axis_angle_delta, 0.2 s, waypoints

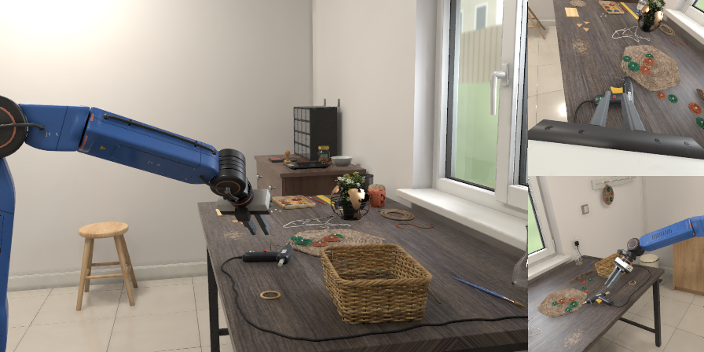R 906 236 103, 37 64 -68, 89 -45 5, 26. Camera 683 -1132 462, 17 97 -15, 98 -17 -2

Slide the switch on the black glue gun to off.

position: 1.1 2.1 -2.4; rotation: 0.00 0.02 1.00 4.0
